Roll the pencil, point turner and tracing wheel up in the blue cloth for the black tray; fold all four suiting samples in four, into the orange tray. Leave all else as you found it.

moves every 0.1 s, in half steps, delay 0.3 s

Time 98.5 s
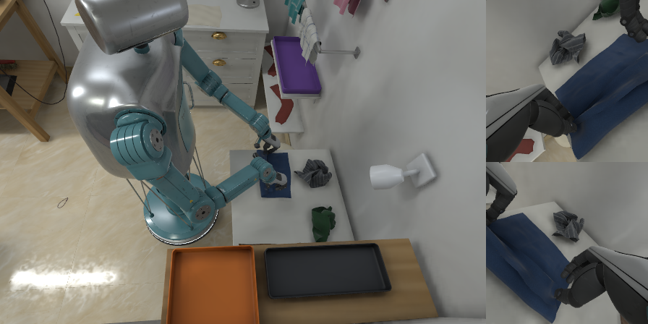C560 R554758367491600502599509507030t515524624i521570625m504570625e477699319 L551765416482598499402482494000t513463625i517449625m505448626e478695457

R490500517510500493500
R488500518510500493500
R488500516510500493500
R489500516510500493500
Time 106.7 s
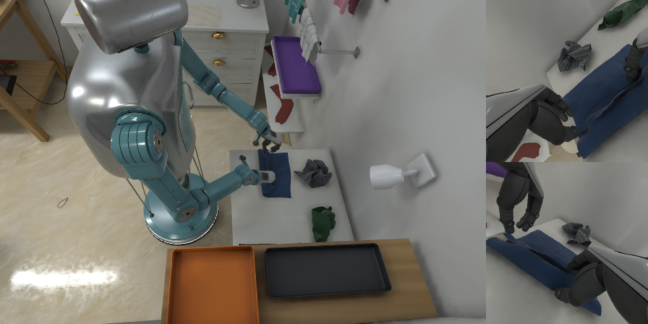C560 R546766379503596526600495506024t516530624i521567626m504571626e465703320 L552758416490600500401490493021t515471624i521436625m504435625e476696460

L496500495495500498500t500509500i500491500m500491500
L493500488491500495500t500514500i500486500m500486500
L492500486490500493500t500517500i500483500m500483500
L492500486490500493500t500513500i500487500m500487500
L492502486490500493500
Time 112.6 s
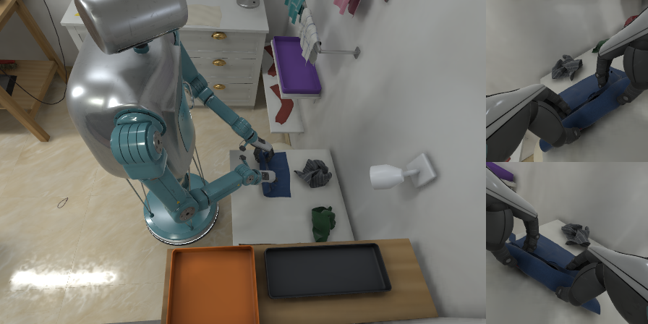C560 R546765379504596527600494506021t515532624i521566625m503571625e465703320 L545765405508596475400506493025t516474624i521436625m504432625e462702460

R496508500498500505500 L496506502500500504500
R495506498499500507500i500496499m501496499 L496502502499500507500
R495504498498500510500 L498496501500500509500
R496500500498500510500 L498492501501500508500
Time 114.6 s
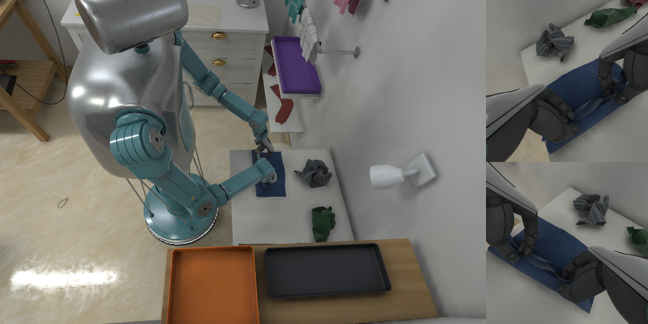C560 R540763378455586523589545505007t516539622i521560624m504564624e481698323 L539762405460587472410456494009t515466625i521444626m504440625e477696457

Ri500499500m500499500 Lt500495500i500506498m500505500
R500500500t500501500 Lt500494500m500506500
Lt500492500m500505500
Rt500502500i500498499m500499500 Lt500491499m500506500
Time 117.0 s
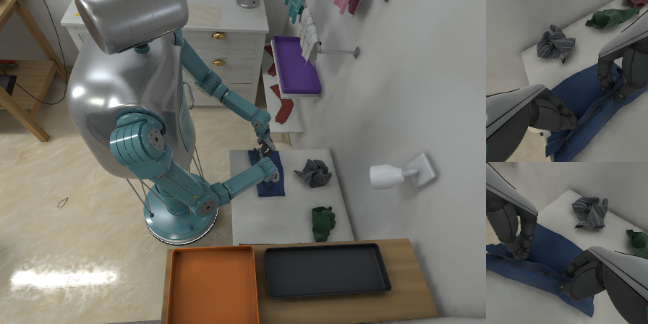C560 R544762378460589523592539506003t516542623i521558625m504560625e482698323 L543761405464589472408461493000t514457625i522451625m504452626e478695457

R512506501500500491500 L509508500500500491500
R512506501500500491500 L509510500500500491500
R512506501500500489500 L509510500500500491500
R511508500500500489500 L511508500500500491500
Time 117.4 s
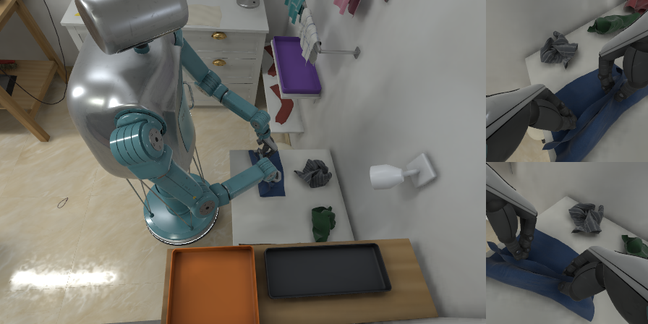C560 R547762379467591524594533506002t515542623i521558625m504560625e481698323 L545762405470591472406467493000t514457625i522451625m504452626e477696457

R511508500500500491500 L511508500500500489500
R509506500501500493500 L509506500500500491500
hold
hold
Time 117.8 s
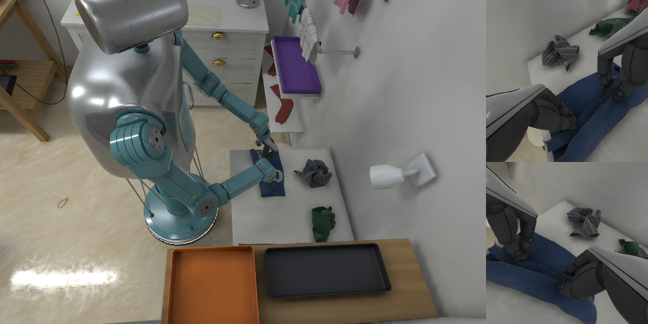C560 R550764379474593524597525507002t515542623i521558625m504560625e480698324 L548765405477593472403475493000t514457625i522451625m504452626e476696457

hold
hold
hold
hold
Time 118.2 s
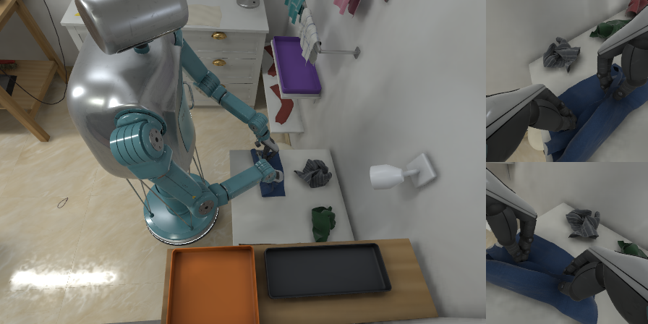C560 R550764379475594524597524507002t515542623i521558625m504560625e480698324 L548765405478594473403476493000t514457625i522451625m504452626e476696457

hold
hold
hold
hold
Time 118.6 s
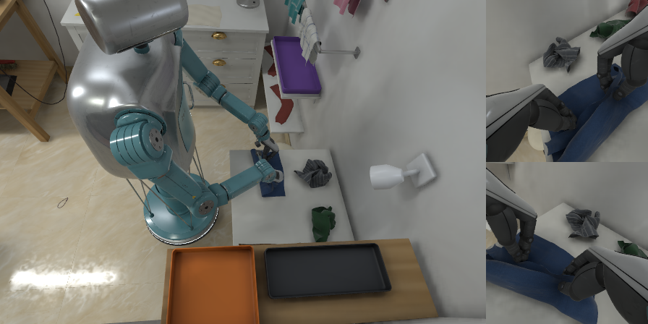C560 R550764379475594524597524507002t515542623i521558625m504560625e480698324 L548765405478594473403476493000t514457625i522451625m504452626e476696457

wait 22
L500498500
R503500501t500499500i500499500m500501500 L502494499t502496498i499502499m500498499
Rt500491501i500505500m500505500 L503494501t501511501i501487502m500487501
R503502501t500485502i500510501m500508501 L503492501t502518500i500479501m499477500
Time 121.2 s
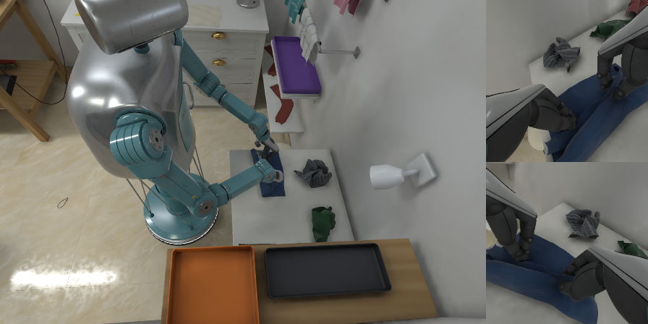C560 R550764379475594524597524507002t515542623i521558625m504560625e480698324 L548764405478594473403476493000t514457625i522451625m504452626e476696457

R502502499t500484502 Lt501521499i501478501m500477501
R502500499t500487500m500504500 L502494499t500516498i499483498m501485499
R504500498t500494500 L502494499t500509499
Rt500499500 L502492499
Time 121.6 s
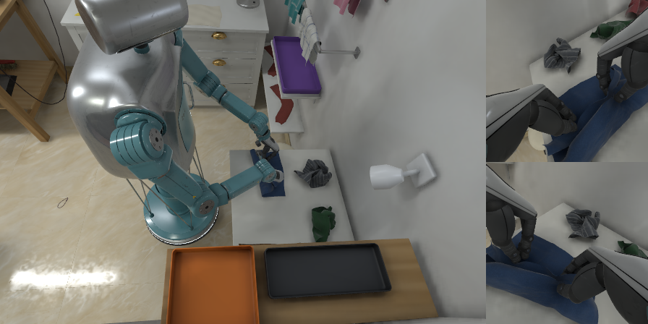C560 R550764379475594524597524507018t515532624i521564625m504566625e481698324 L549763405478594473403476493016t515468626i522438628m503436626e476696457

R503500501 Lm500499500
Rt500502500
hold
hold
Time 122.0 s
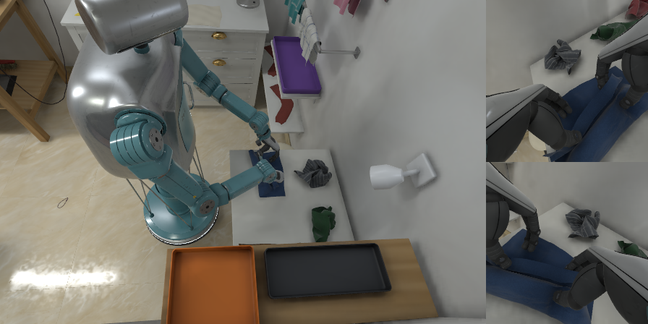C560 R551764379475594524597524507029t515524624i521568626m504568625e481698324 L549762405478594473403476493039t515480624i521426626m505426625e476696457

hold
R499488498500500496500t500495500i500505500m500505500 L498490505500500496500t500505500i500496500m500495500
R498478495500500491500t500490500i500511500m500510500 L495480509500500491500i500495500
R497472493500500491500t500490500i500511500m500510500 L491476510500500491500
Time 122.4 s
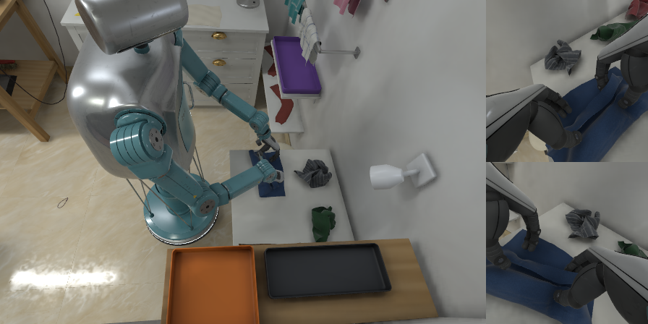C560 R551764379475594524597524507028t515525624i521568626m504568625e481698324 L549762405478594473403476493040t515481624i521425626m504426625e476696457

R497472493500500491500 L491478510500500491500
R499472494500500491500 L493476510500500491500
R498476495500500491500 L493478510500500491500
R498484496 L496486506
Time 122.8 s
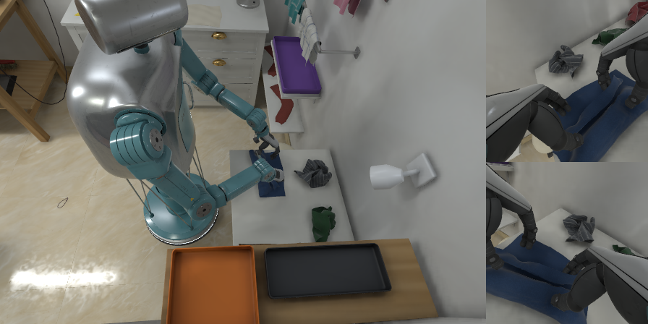C560 R551759378481595525598518507048t515516624i521579626m504579625e478699321 L548757407485595473402482493049t515485624i521421626m504421625e472697461

L499496503
hold
R500500500
R502500499499500498500t500503500i500497500m500498500 L502500499502500499500t500497500i500503500m500503500
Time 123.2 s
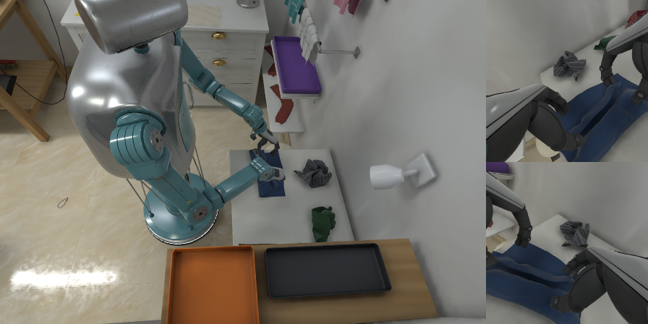C560 R551756377485596525599514507050t515515624i521579626m504579625e476699319 L547754409488596473401486493050t515485624i521421626m504421625e470698464

R516502493494500496500t500506500m500499500 L511504504507500497500t500494500m500501500
R531508486489500494500t501516497i500490498m500495499 L518508507511502495500t501486498i500508499m500504499
R538508483488500492500t500503500i500497500m500499500 L524512509515502494500t500497500i500503500m500501500
R538508483487498490500t500496500i500501500m500499500 L525510511515500494500t500503500i500499500
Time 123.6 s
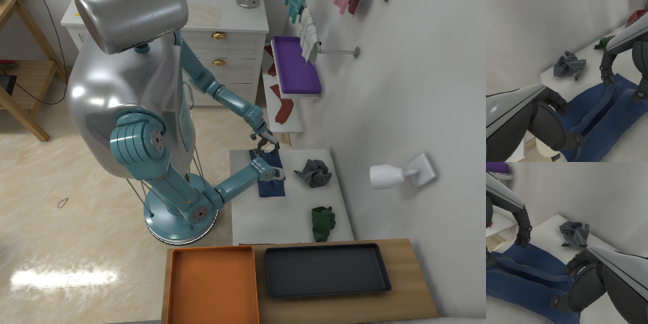C560 R552756376486596523599513506046t515517624i521577626m504578625e477699319 L548755409489596475401487493045t515483624i521423626m504422625e471698463

R537506484485498491500t499492501 L522510510515500494500
R537506484485500491500 L524510509515502494500i500498500
R538508483487500490500 L524510509515502494500
R538510483487498490500 L524510509515500494500
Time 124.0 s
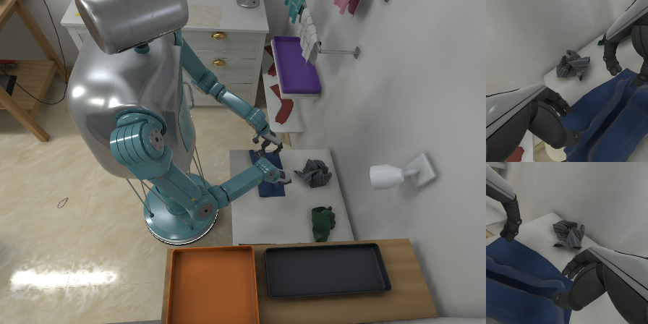C560 R560758372492599514600508506042t515519624i521575625m504576625e481697321 L553757411493599485401492493042t515481624i521424625m504423625e474697460

R538508483485498491500 L524510509514500492500
R535508485486500493500 L521512508514502492500
R522512490 L511512504509502496500
R510518498 L503512501504500498500
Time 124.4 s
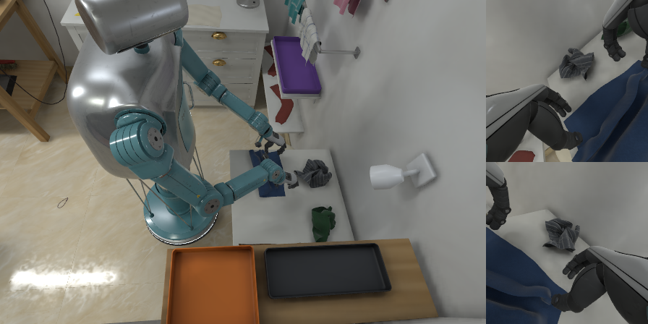C560 R569760368498600503600502507044t515518624i521576625m504576625e486695325 L559759414498600496400498493044t515482624i521424625m504423625e477695457

R504522500499500498500 L498512501
R503522501 L496514502
R502522499 L496514500
R500520500 L496514500
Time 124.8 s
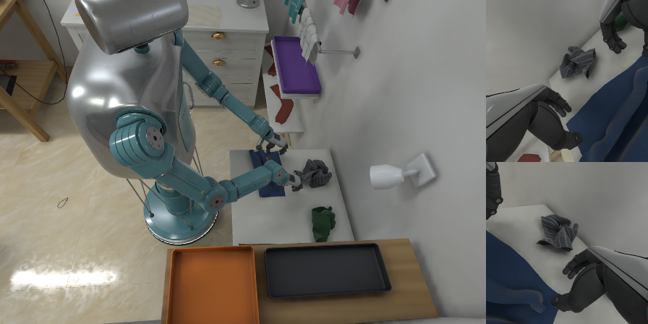C560 R572763367500600500600500506044t515517624i521576625m504576625e489694328 L560762415500600500400500493044t515482624i521424625m504423625e478695455

R496512500 L497510499
R489504500 L499506498
R484500498 L500504500
R483502496 L500504500
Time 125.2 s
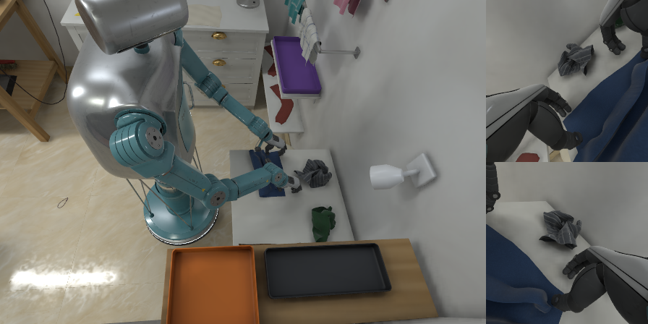C560 R572767367500600500600500506044t515517624i521576625m504576625e489694329 L559765415500600500400500493044t515482624i521424625m504423625e478695454

R484500498 L500504500
R485500500 L500504500
R482500499 L500504500
R484500498 L498504501
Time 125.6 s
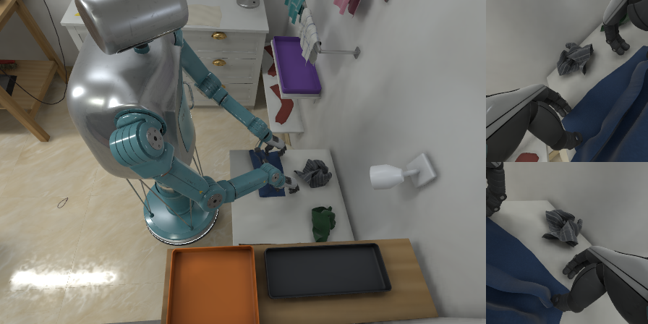C560 R569767367500600500600500506044t515517624i521576625m504576625e486695327 L559765414500600500400500493044t515482624i521424625m504423625e478695454

R484500498 L498504501
R485500500e492504486 L500504500
R485500500 L500504500
R484502498 L500504500
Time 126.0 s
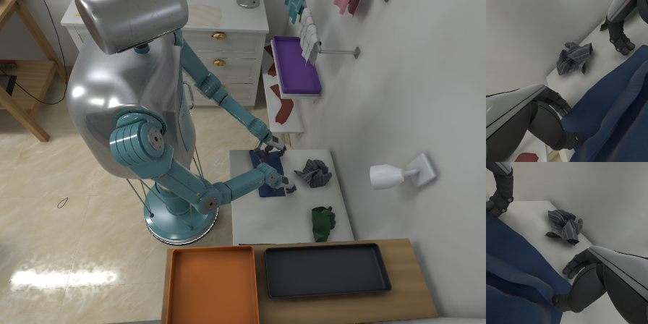C560 R565767366500600500600500506044t515517624i521576625m504576625e483697326 L559766414500600500400500493044t515482624i521424625m504423625e478696454

hold
hold
hold
R500504500 L500506500
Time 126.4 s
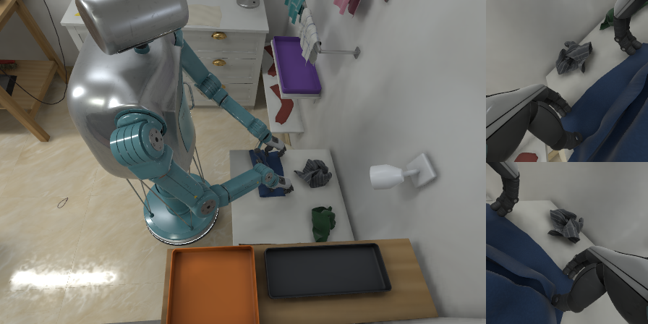C560 R562767366500600500600500506044t515517624i521576625m504576625e481698323 L559767414500600500400500493044t515482624i521424625m504423625e478696453

R500508500 L500510500
hold
R500506500
hold
hold
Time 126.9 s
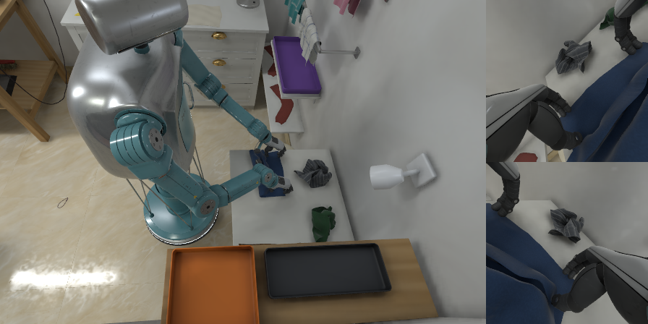C560 R562768366500600500600500506044t515517624i521576625m504576625e481698324 L559768414501600500400501493043t515482624i521424625m504424625e478695453

R497506499t501504500i501497500m500498500 L497504499t500497500i500502500m500502500
Rt501506500i500495500m500496500 Lt500495500i500505500m500505500
R495506498 L496506500
Ri500496500m500496500 Lt500499500i500501500m500501500
R497506499t501508499i500496499m500498500 L494506501t501485497i500509498m500504499
R497506499t502523494i500486496m500493498 Lt503471491i500519495m500509497
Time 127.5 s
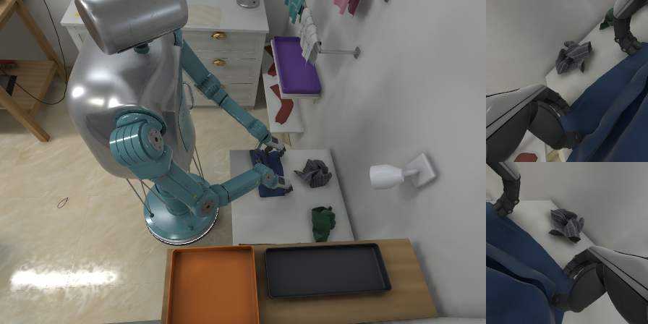C560 R562768366500600500600500506038t515520624i521572625m504573625e481698324 L559768414501600500400501493036t515479624i521428625m504428625e478696453

Rt504537487i499477492m500489496 L496504502t505461485i499526492m500513496
Rm500489497 Lt503475490i499517494m500510497
Rt501513496i500491498 Lt501493498i500507498m500506499
Rt501502501i500495500m500498501 Lt500503503i500503500m500501502
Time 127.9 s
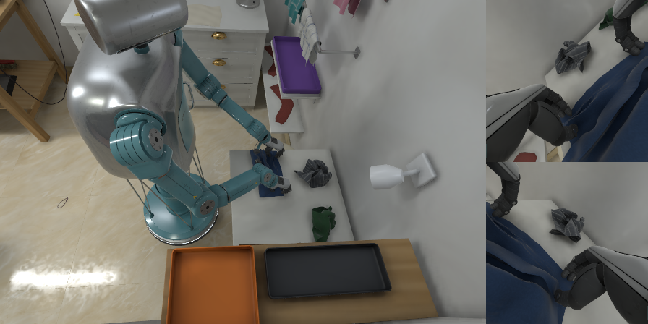C560 R561768366500600500600500506008t516540620i521558622m504566623e481698323 L558768414500600500400500493001t517455618i521443622m504436622e477696453

Rt500496503i500498501m500500502 Lt499508505i500500502m500498503
Rm500499501 Lt499509504i500500501
R497502499t499495503i500500501m500499501 Lt500510504i500498501m500498501
R496502500t499495502i500501501m500500501 L497502499t500511503i501494501m500497501
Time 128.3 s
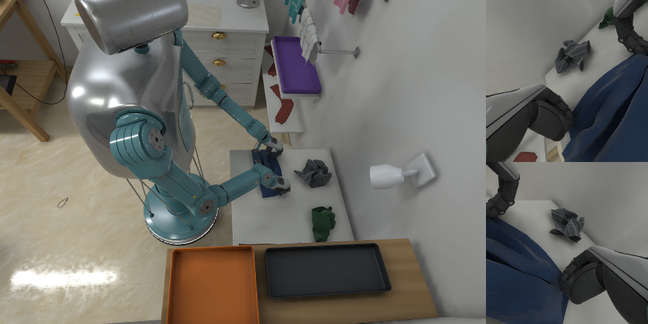C560 R561768366500600500600500506000t516543620i520556623m504561623e481698323 L558768414500600500400500493000t516455620i520443623m504440623e477696453

Rt500495502 L496502500t499511503i501493502m500496501
R496502500t500496502i500501501 L496502500t499509502i501493502
Rt500496502i501502501m500500501 Lt499506502i500494502m500497502
R497504497t500496502 L496504502t500505501m500499501
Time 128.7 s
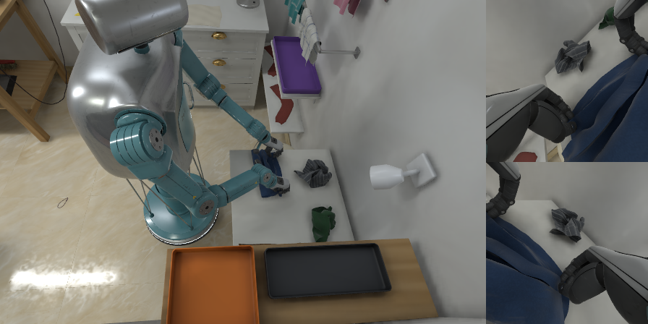C560 R561768366500600500600500506004t516539622i520556624m504561624e480698323 L558768414500600500400500493012t516465623i521440624m504438624e477696453

R497504499 Lt500504501i500495501
R497504499
Lt500503501
Rm500499500
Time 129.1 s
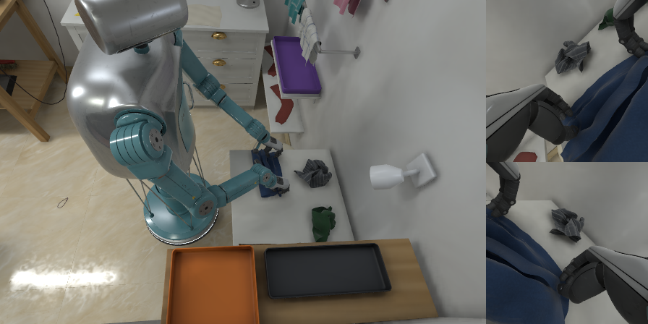C560 R561768366500600500600500506007t516538623i521558625m504561625e480698323 L557768414501600500400501494020t515471624i521436625m504435625e476696454

Rt500498500i500499500 Lt500498500i500502500m500503500
R497504499t500502499i499496499m500497499 L498506501t500495500i500505500m500505500
R496504500t500504499i499495499 Lm500505500
R496504500t500504499 L496506502t500495500i500506500m500505500e502498504
L496506502t500495500i500506500m500506500e502498505
Ri500498500m500498500 L496506502t500495500i500506500m500506500
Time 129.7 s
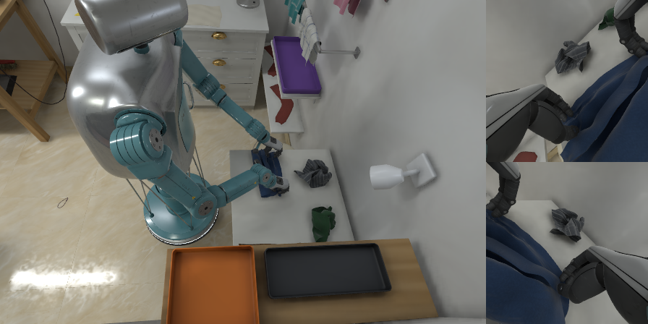C560 R560768366500600500600500506001t516540622i521554624m504559624e479699323 L557768414500600500400500493014t515468625i521439626m504440626e476696454

R497504499t500502500 Lt500495500i500506500m500506500
L494506501t500495500i500507500m500506500
R497504499t500503500m500498500 Lt500494500i500507500m500506500
R497504499i500497499 Lt500494500i500508498m500506499
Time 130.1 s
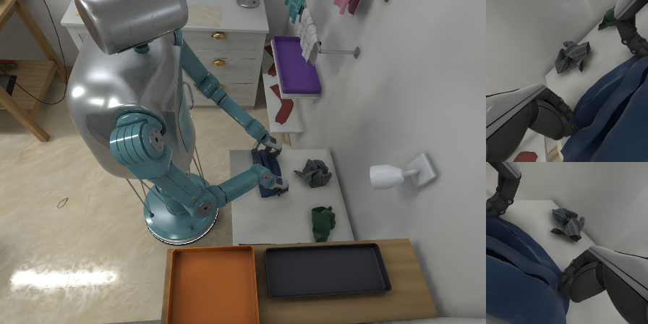C560 R560768366500600500600500506000t516541622i521553624m504557624e479699323 L557767414501600500400501494003t515463625i521444626m504446626e476696455

Rt500503499m500498500 Lt500494499i500506498m500503499
Ri500496499m500498500 Lt501492497i499506498m500503498
Lt501488496i499509497m500505498
Lt501487496i498510497m500504498
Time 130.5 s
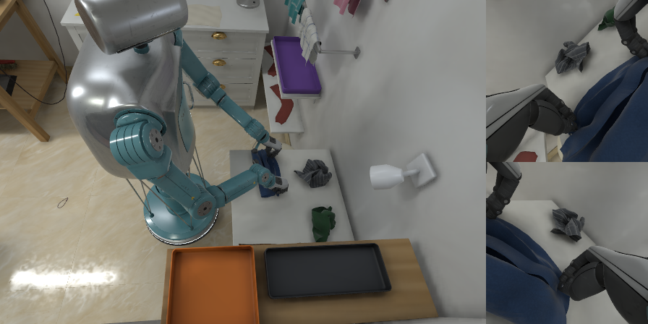C560 R559768366500600500600500506000t516543622i521553624m504556624e479699322 L556767414501600500400501494000t515461626i522448626m504450626e476696455

Rt500503499 Lt501487496
hold
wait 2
Rt501505498i500495498m500498499 Lt502485495i499511496m501504498
Rt501511496i499492497m500496499 Lt503479492i499515494m501506497
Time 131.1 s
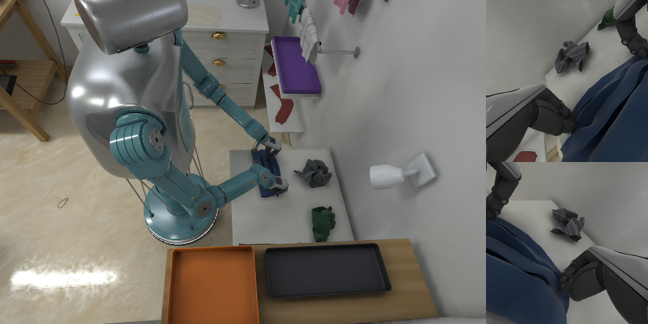C560 R559768366500600500600500506000t516543622i521552624m504554624e479699322 L556767414500600500400500494000t514460625i521448626m504451625e476696455

Rt501512495i499491496m500496498 Lt503478491i499516493
R499502498
R499498498 L499502503
R500494500t502511496 L499496503i496513495
R502490499 L501492502
R502486499i500491496 L500488500
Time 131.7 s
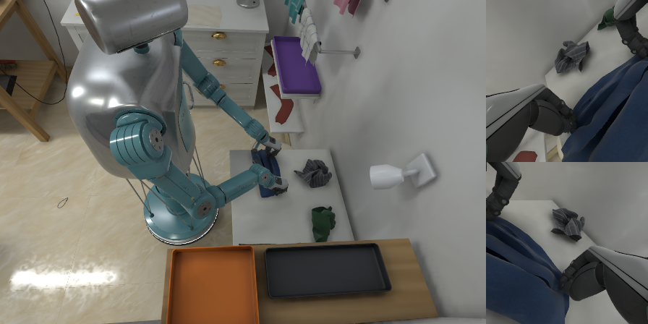C560 R559768366500600500600500506000t515544622i521552624m504554624e479699322 L556767414500600500400500494000t515459625i524452625m505451625e476696455

R500486500 L502488499
R500488500 L500488500m500506497
R500488500m500496499 L500488500
R500488500 L500488500
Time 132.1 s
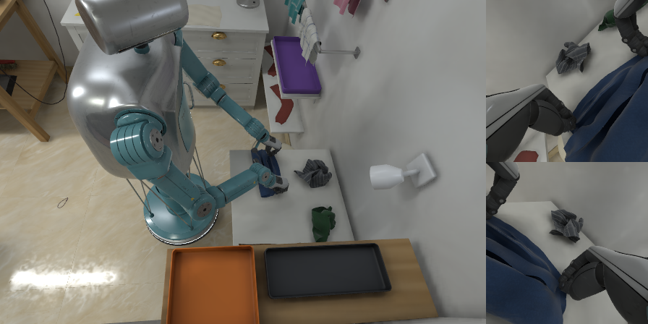C560 R559765366500600500600500506000t515545622i522552624m504554624e478699321 L556765414500600500400500493000t513458624i520451625m505452625e475697456

R500488500 L500488500
R500490500i498490496 L500488500
R500494500
L500498500
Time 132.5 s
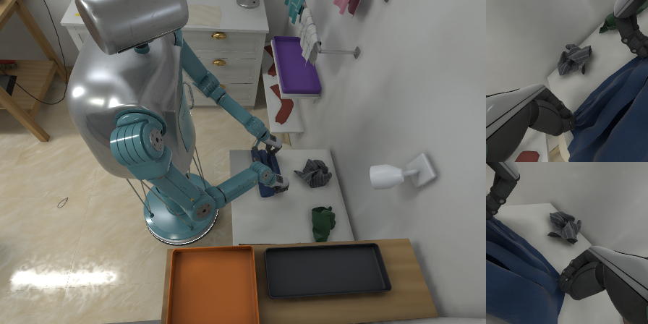C560 R559762366500600500600500506000t515545622i522552624m504553624e478699320 L556762414500600500400500493000t513458624i520451625m504452625e475697457

Rt502511495
hold
R500498500
R498494501 L498496501
R498490501501500497500t502511496 L496490500501500497500
R498488501500500496500 L495488498500500496500
